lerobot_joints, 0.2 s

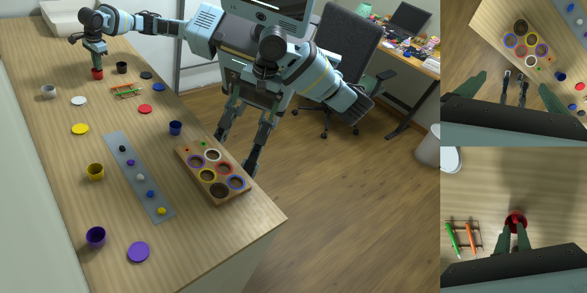R joints -3 73 53 98 77 -108 7, 338 -641 64, 0 -1 -100, -24 -97 1, 15. L joints 138 25 -70 91 -74 115 -107, 486 112 282, 0 0 -100, 0 -100 0, 110. Torso joints 324. Base. Camera 1191 250 791, -69 -21 -70, -43 89 16
{"right_j1.pos": -2.8, "right_j2.pos": 72.7, "right_j3.pos": 53.2, "right_j4.pos": 97.6, "right_j5.pos": 77.3, "right_j6.pos": -107.6, "right_j7.pos": 7.1, "right_grip.pos": 14, "left_j1.pos": 138.0, "left_j2.pos": 24.6, "left_j3.pos": -69.8, "left_j4.pos": 91.2, "left_j5.pos": -73.8, "left_j6.pos": 115.5, "left_j7.pos": -107.1, "left_grip.pos": 100, "t1.pos": 323.8, "forward.pos": 0.0, "left.pos": 0.0, "turn_left.pos": 0.0}

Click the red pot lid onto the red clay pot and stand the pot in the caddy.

{"right_j1.pos": -1.5, "right_j2.pos": 74.1, "right_j3.pos": 51.8, "right_j4.pos": 104.7, "right_j5.pos": 80.5, "right_j6.pos": -109.2, "right_j7.pos": 15.8, "right_grip.pos": 14, "left_j1.pos": 137.9, "left_j2.pos": 24.6, "left_j3.pos": -69.8, "left_j4.pos": 91.2, "left_j5.pos": -73.8, "left_j6.pos": 115.4, "left_j7.pos": -107.1, "left_grip.pos": 100, "t1.pos": 323.8, "forward.pos": -0.1, "left.pos": 0.1, "turn_left.pos": 0.0}
